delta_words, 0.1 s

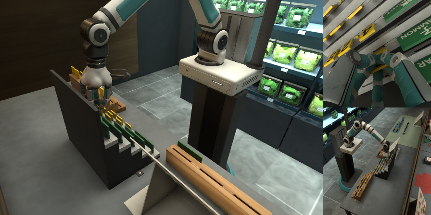R -217 408 631, -9 99 -5, -73 -10 -67, 14, tips 0 -11 145, 10 -3 147, 9 14 147, -9 14 147, -9 -2 149. Base. Camera 627, 2 55 84, 100 -3 0

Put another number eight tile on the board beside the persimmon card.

R down 5 tipaway 0 close 13t500502499i497504497m498495498r502495498l505506496
